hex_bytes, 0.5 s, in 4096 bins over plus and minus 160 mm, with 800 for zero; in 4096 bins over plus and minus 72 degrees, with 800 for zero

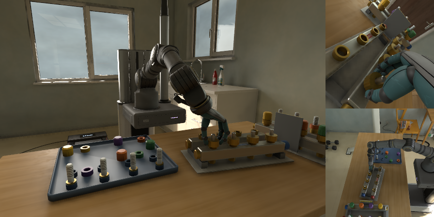R 156 222 556, 0 100 0, 96 0 27, 32, tips 12 15 105, 20 59 106, 6 60 105. Base. Camera 307, 0 21 98, 100 0 0

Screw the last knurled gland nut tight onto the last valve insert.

7FA8007F9800803D88D3780C86E7E28027D27F87F47CF7F3800800800
